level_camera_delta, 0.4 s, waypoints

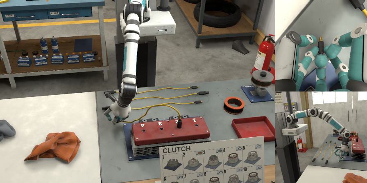R -112 1124 1220, -27 94 21, 96 27 1, 27, tips 0 -31 146, 26 -8 108, 9 10 151, 12 -17 93, -12 -5 151. Base. Camera 1164, 0 61 79, 100 0 0

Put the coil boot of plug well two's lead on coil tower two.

R598418497481478453485t500500500i500500500m491491494r500500500l512507494 B500500500
